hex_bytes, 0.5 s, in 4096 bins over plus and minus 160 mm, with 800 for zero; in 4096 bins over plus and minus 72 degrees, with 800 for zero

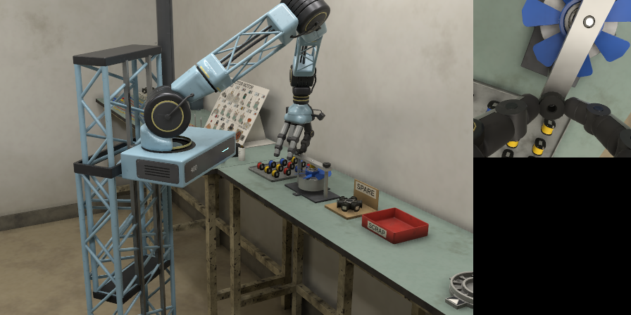R 236 645 2197, 0 100 0, -68 0 -74, 22, tips 0 -24 175, 30 99 175, 0 21 177, -30 99 175. Base. Camera 793, 0 30 96, 100 1 0

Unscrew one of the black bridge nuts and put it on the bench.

7FB8027FF7FF8044EFF3F800800800800800800800800800800800800800800800
